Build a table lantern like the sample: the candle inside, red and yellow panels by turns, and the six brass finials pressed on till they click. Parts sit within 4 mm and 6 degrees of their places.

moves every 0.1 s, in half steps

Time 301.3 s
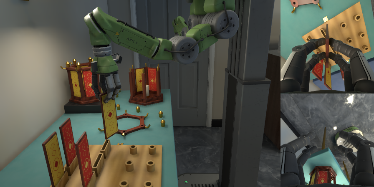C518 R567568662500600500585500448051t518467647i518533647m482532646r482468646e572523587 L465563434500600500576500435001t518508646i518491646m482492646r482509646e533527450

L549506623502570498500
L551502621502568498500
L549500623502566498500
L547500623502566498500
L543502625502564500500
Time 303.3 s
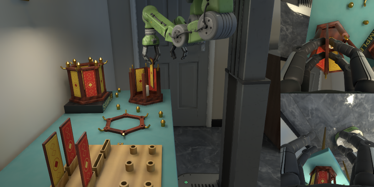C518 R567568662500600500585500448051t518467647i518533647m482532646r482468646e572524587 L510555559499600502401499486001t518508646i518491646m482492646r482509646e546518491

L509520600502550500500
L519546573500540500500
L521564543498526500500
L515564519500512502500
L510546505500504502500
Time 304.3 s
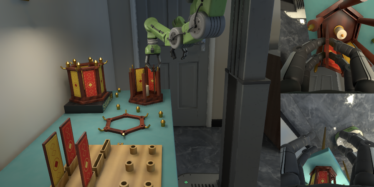C518 R567568662500600500585500448051t518467647i518533647m482532646r482468646e572523587 L513569574500600500401500512001t518508646i518491646m482492646r482509646e544521504

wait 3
L502498496
Le500458498
hold
hold
L508498495
L516498495500502500500
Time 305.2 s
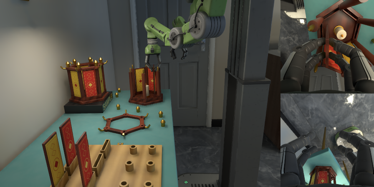C518 R567568662500600500585500448051t518467647i518533647m482532646r482468646e572523587 L513569573500600500401500512001t518508646i518491646m482492646r482509646e544521503

L525498492
L531500492
L528502494
L520504495r500486494
L512506497
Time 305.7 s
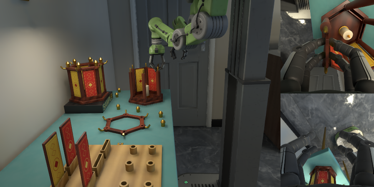C518 R567568662500600500585500448051t518467647i518533647m482532646r482468646e572523587 L519570572499600500401499513001t518508646i518491646m482492646r482509646e547522501

L506512498
L502520498
L500526498
L502522498
L502516498
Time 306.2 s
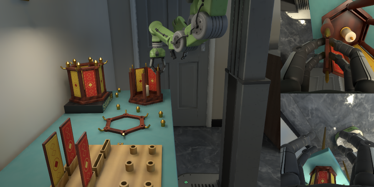C518 R567568662500600500585500448051t518467647i518533647m482532646r482468646e572523587 L520575572500600500401500513001t518508646i518491646m482491646r482508646e548525501

L502506498
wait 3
Lt500496498i500507497m500507497r500493497
Lt500501500i500501500m500501500r500499500
Li500499500m500499500r500501500
Lt500501500i500498500m500498500r500502500
Lt500502500i500498500m500498500r500502500
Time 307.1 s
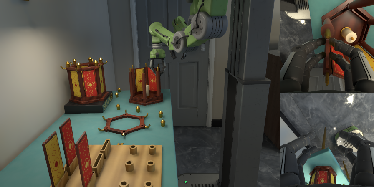C518 R567568662500600500585500448051t518467647i518533647m482532646r482468646e572523587 L520576572500600500401500513005t518510646i518489646m482490647r482510646e548525501

Lt500503500i500497500m500497500r500503500
Lt500507500i500493500m500493500r500507500
Li500494500
Lt500505500
hold
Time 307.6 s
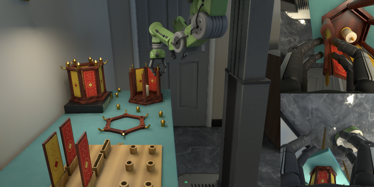C518 R567568662500600500585500448051t518467647i518533647m482532646r482468646e572523587 L520576572500600500401500513018t518517646i518483646m482483647r482517646e548525501

L502490498
L502474498
L502450498
L502424498
L499418490
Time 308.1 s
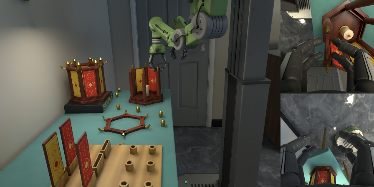C518 R567568662500600500585500448051t518467647i518533647m482532646r482468646e572523587 L520567572499600501401499513020t518518646i518482646m482482647r482518646e547521501

L492428478
L480448451
L464470416498500500500
L450488391496500500500
L443502380
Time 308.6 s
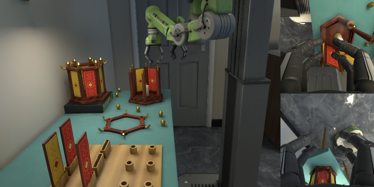C518 R567568662500600500585500448051t518467647i518533647m482532646r482468646e572523587 L513555557499600500401499513020t518518646i518482646m482482647r482518646e547516491

L441510378
L437512380
Re500502502 L435512382e506494439
L433512383498500500500
L435512380
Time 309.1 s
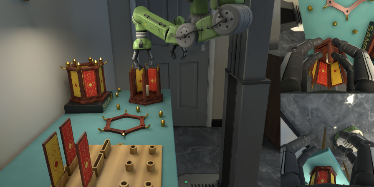C518 R567568662500600500585500448051t518467647i518533647m482532646r482468646e572524587 L496557527500600500401500513020t518518646i518482646m482482647r482518646e548517474

L435510378500498500500
L437506378e498510466
L439506378e492510473
L441506376e488506477
L439502376e482496479
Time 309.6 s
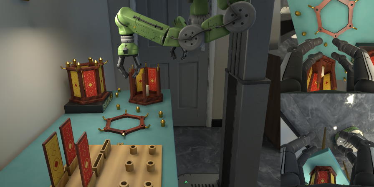C518 R567568662500600500585500448051t518467647i518533647m482532646r482468646e572524587 L480559496500600501401500512020t518518646i518482646m482482647r482518646e547518466

L439502378
L439502378
L439504376
L437504376498498502500
L437504378
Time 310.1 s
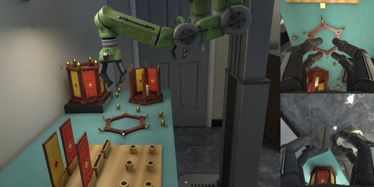C518 R567568662500600500585500448051t518467647i518533647m482532646r482468646e572524587 L464560465501600501401500512020t518518646i518482646m482482647r482518646e538516460

L439506378e444486468
L439508378e441482462
L439506376
L439500376
L439494376
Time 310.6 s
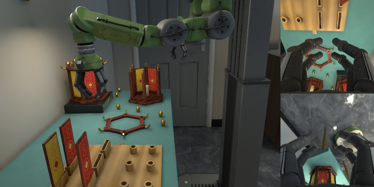C518 R567568662500600500585500448051t518467647i518533647m482532646r482468646e572524587 L448561435501600500401501511020t518518646i518482646m482482647r482518646e522511449

L439492378
L439494380
L448504398
L462520423498498502500
L479526453
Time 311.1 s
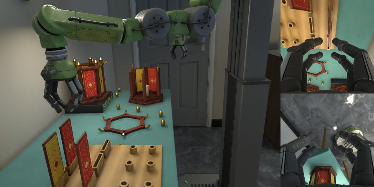C518 R567568662500600500585500448051t518467647i518533647m482532646r482468646e572524587 L434562408501600500401501511020t518518646i518482646m482482647r482518646e506503435

L491518481
L498508496
hold
hold
hold
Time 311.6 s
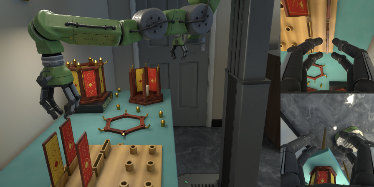C518 R567568662500600500585500448051t518467647i518533647m482532646r482468646e572524587 L433564406500600500401500511020t518518646i518482646m482482647r482518646e504503434

hold
hold
hold
L504500500
hold
hold
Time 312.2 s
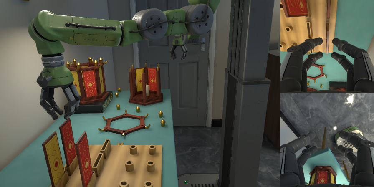C518 R567568662500600500585500448051t518467647i518533647m482532646r482468646e572524587 L433565405500600500401500511020t518518646i518482646m482482647r482518646e505504434

L502498500
hold
L502500500
L502510500
L502524500
L502542500
L500554500
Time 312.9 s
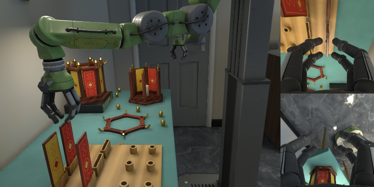C518 R567568662500600500585500448051t518467647i518533647m482532646r482468646e572524587 L433569406500600500401500511020t518518646i518482646m482482647r482518646e504506434

L502550498500502502500
L502534500
L502516500
L502504500
hold
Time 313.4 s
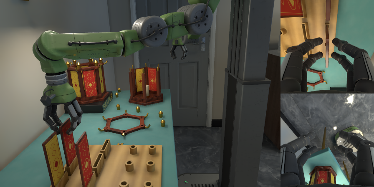C518 R567568662500600500585500448051t518467647i518533647m482532646r482468646e572524587 L433578406500600500401500511020t518518646i518482646m482482647r482518646e504509434

Lt500497500i500503500m500503500r500498500
Lt500495500i500505500m500505500r500495500
Lm500505500
Lt500495500i500505500m500505500r500495500
Lt500495500i500505500m500505500r500495500
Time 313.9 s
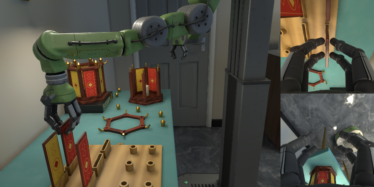C518 R567568662500600500585500448051t518467647i518533647m482532646r482468646e572524587 L433578405499600500401500511009t518512646i518488647m482488647r482513647e505509434

Lt500495500i500505500m500505500r500495500
Lt500495500i500505500m500505500r500495500
Lt500501500i500501500m500506500r500495500
Lt500497499i500505498m500505498r500495498
Lt500494497i500510495m500510495r500491495
L502498500t500490495i500514493m500513492r500486492
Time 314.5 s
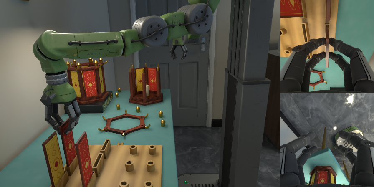C518 R567568662500600500585500448051t518467647i518533647m482532646r482468646e572524587 L433578406500600500401500511002t518509647i518491646m482492647r482509647e504509434

L502490500i500513494m500513493r500487493
L502478500r500487494
L502460500r500488495
L502446500
L502452500
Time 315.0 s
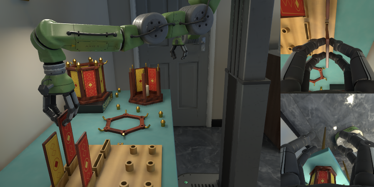C518 R567568662500600500585500448051t518467647i518533647m482532646r482468646e572524587 L432569405499600500401499511001t518508646i518491646m482492646r482509646e505507434

L504468500
L504484500
hold
hold
hold
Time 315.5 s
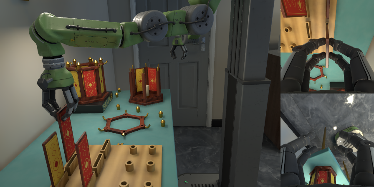C518 R567568662500600500585500448051t518467647i518533647m482532646r482468646e572524587 L433566406499600500401500511001t518508646i518491646m482492646r482509646e505505434

L505484508
L509472519
L522470553
L537478590
L545490615
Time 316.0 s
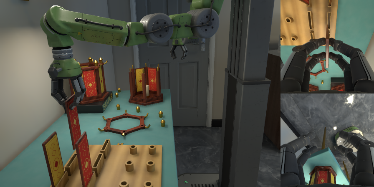C518 R567568662500600500585500448051t518467647i518533647m482532646r482468646e572524587 L437561419499600499401499511001t518508646i518491646m482492646r482509646e510507440

L549498625
L550502629
L549500627
L547498627
L547494627
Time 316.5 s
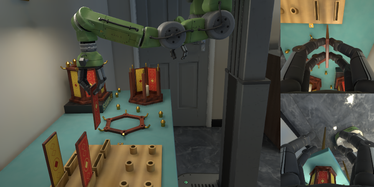C518 R567568662500600500585500448051t518467647i518533647m482532646r482468646e572524587 L449560452499600499401499511001t518508646i518491646m482492646r482509646e524514455

L549490625
L549488627
L549490627502498498500
L549494627
L549498627
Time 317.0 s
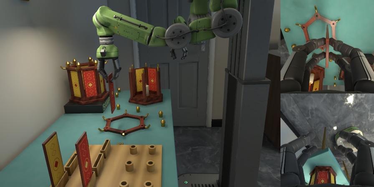C518 R567568662500600500585500448051t518467647i518533647m482532646r482468646e572524587 L462558485499600499401499511001t518508646i518491646m482492646r482509646e533516465

L549498627
L549498625
L547496625
L547494627
L547492625
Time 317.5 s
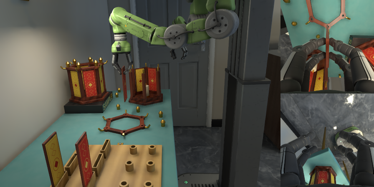C518 R567568662500600500585500448051t518467647i518533647m482532646r482468646e572524587 L473557518499600499401499511001t518508646i518491646m482492646r482509646e535517476

L549490625
L549486625504496498500
L549484625
L547484625504494500500
L541490625
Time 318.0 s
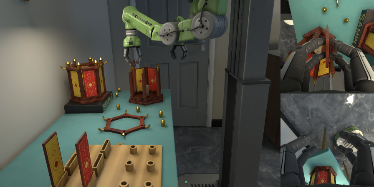C518 R567568662500600500585500448051t518467647i518533647m482532646r482468646e572524587 L486554551500600500400500507001t518508646i518491646m482492646r482509646e534515492

L533500626
L518524615500504500500e484480579
L503548596500506500500
L493564565500508500500
L490564533502506502500
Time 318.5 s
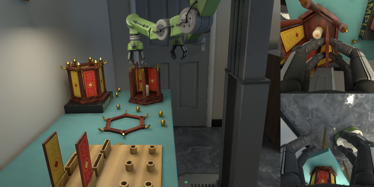C518 R567568662500600500585500448051t518467647i518533647m482532646r482468646e572524587 L488565575501600498401501511001t518508646i518491646m482492646r482509646e530511511

L493546509
L498522500
L500504496
hold
hold
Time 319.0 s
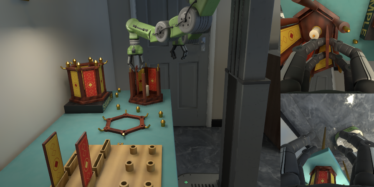C518 R567568662500600500585500448051t518467647i518533647m482532646r482468646e572524587 L487569576500600499401500512001t518508646i518491646m482492646r482509646e529513512

hold
hold
hold
hold
L502498496
hold
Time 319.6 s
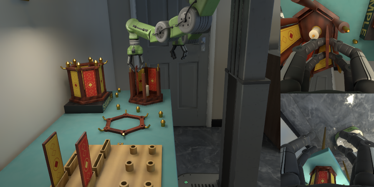C518 R567568662500600500585500448051t518467647i518533647m482532646r482468646e572524587 L487569576500600499401500512001t518508646i518491646m482492646r482509646e529513512

L500498496
hold
hold
L496498498
L488498499
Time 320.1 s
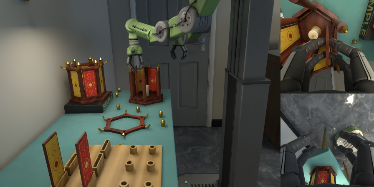C518 R567568662500600500585500448051t518467647i518533647m482532646r482468646e572524587 L486569576500600499401500512001t518508646i518491646m482492646r482509646e529513512

L476498500
L468500502
L472502502
L480502499
L492504497
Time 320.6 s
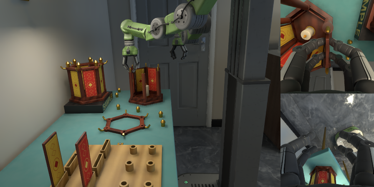C518 R567568662500600500585500448051t518467647i518533647m482532646r482468646e572524587 L479570577500600499401500512001t518508646i518491646m482492646r482509646e524509514

L500510496
L504520498
L502526498
L502522498
L502514498
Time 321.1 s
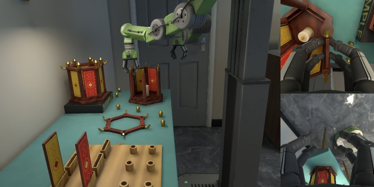C518 R567568662500600500585500448051t518467647i518533647m482532646r482468646e572524587 L479575577500600499401500512001t518508646i518491646m482492646r482509646e524510514

L502508498
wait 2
Lt500494497i500509496m500509496r500491496
Lt500498499i500503499m500503499r500497499
Lt500501500i500499500m500499500r500501500
Lt500501500i500499500m500499500r500501500
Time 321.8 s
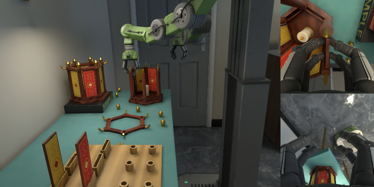C518 R567568662500600500585500448051t518467647i518533647m482532646r482468646e572524587 L479576577500600499401500512004t518510646i518490646m482490646r482510646e524510514

Lt500502500i500498500m500498500r500502500
L504500496t500502500i500498500m500498500r500502500
Lt500506500i500494500m500494500r500506500
Lt500506500i500494500m500493500r500506500
Lt500505500
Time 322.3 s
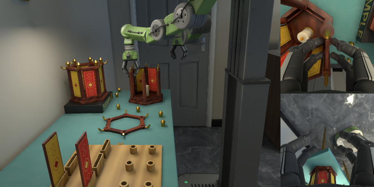C518 R567568662500600500585500448051t518467647i518533647m482532646r482468646e572524587 L479576577500600499401500512016t518516646i518484646m482484646r482516646e524511514

Li500497500r500503500
L502494498
L502480498t500501500
L502462498
L502436498
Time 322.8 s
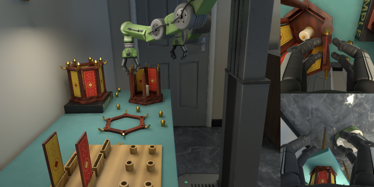C518 R567568662500600500585500448051t518467647i518533647m482532646r482468646e572524587 L479571577500600499401500512020t518518646i518482646m482482646r482518646e524510514

L502418496
L501420484500494500500
L500438466498486500500
L495458432498470500500
L489478399500456498500
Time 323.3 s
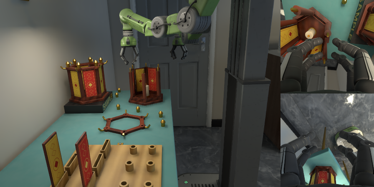C518 R567568662500600500585500448051t518467647i518533647m482532646r482468646e572524587 L478555567499600499400499497020t518518646i518482646m482482646r482518646e525508510

L487494375500446498500
L484504367500442500500
L484508363498438500500
L484508365498438498500
L484506367498438498500
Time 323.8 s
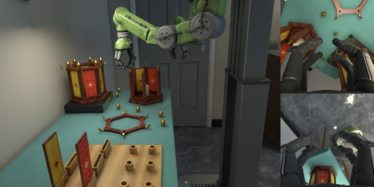C518 R567568662500600500585500448051t518467647i518533647m482532646r482468646e572524587 L474556534500600501415500448020t518518646i518482646m482482646r482518646e529518489

L482504367498438498500
L482504365498438500500
L482506363498438500500
L482506363498438498500
L482506363498438498500
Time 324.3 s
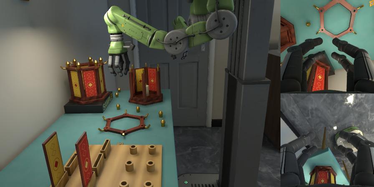C518 R567568662500600500585500448051t518467647i518533647m482532646r482468646e572524587 L469557500500600501455501411020t518518646i518482646m482482646r482518646e534522472

L482508363498438500500
L484508365498438500500
L484506363498438500500
L484504363498438500500
L482502365498438500500
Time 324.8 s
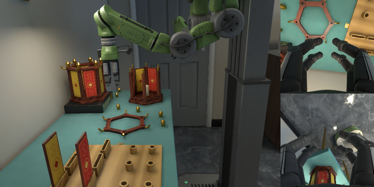C518 R567568662500600500585500448051t518467647i518533647m482532646r482468646e572524587 L464558466500600501508501400020t518518646i518482646m482482646r482518646e536524461

L482502365498438498500
L482504365498438500500
L484506365498440500500
L484508365498440500500
L484508365498438500500
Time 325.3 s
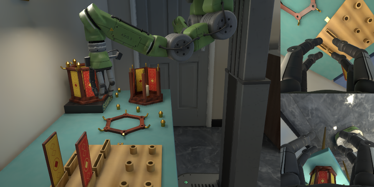C518 R567568662500600500585500448051t518467647i518533647m482532646r482468646e572524587 L459560432500600500559500419020t518518646i518482646m482482646r482518646e530525450

L484506365498438500500
L484502365498440500500
L482496367498440502500
L484494367498438502500
L484494369498440500500
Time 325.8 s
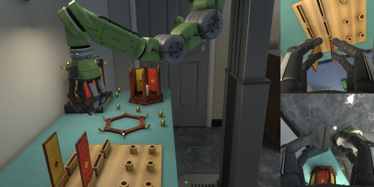C518 R567568662500600500585500448051t518467647i518533647m482532646r482468646e572524587 L455560398500600501592500462020t518518646i518482646m482482646r482518646e519524434

L485500379498444500500
L489514405498456502500
L493526436498470502500
L498522468498486502500
L499512490
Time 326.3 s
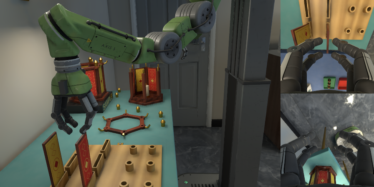C518 R567568662500600500585500448051t518467647i518533647m482532646r482468646e572524587 L452564379500600501599500489020t518518646i518482646m482482646r482518646e513521422

hold
L502500502498500500500
hold
hold
hold
hold
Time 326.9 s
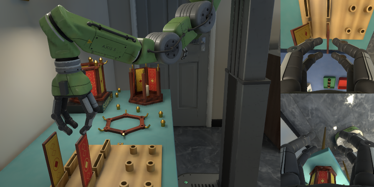C518 R567568662500600500585500448051t518467647i518533647m482532646r482468646e572524587 L452564380500600500599500489020t518518646i518482646m482482646r482518646e513521422

L504498502
L504498504
hold
hold
hold
